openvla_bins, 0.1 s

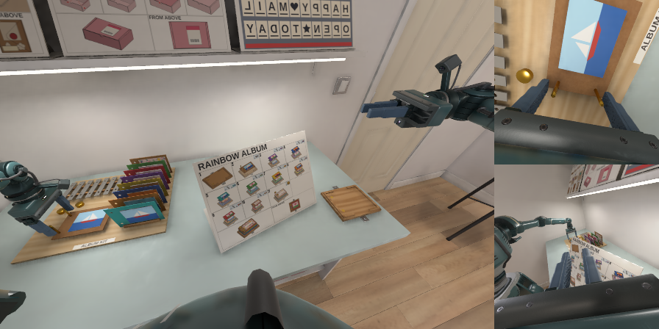R 294 -129 392, -99 5 10, 5 -64 77, 20. L -644 190 567, 2 79 62, 24 60 -77, 90. Base. Head 4 39. Camera 554, 0 -78 -63

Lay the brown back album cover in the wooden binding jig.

128 128 128 128 128 128 46 128 129 129 128 128 128 209 128 128 128 128 128
